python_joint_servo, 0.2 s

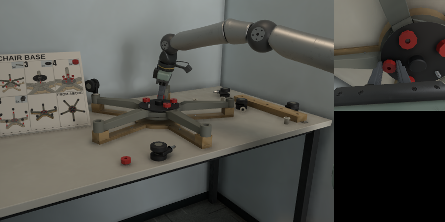R joints 8 71 12 33 -15 63 -26, 820 -72 86, 24 -5 -97, -42 89 -15, 29. Torso joints 460. Camera 75 974 427, 54 -79 -30, -82 -57 1
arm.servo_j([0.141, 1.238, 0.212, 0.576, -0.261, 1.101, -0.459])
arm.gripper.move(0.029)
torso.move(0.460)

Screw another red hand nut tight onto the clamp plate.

arm.servo_j([0.125, 1.238, 0.149, 0.572, -0.189, 1.104, -0.024])
arm.gripper.move(0.000)
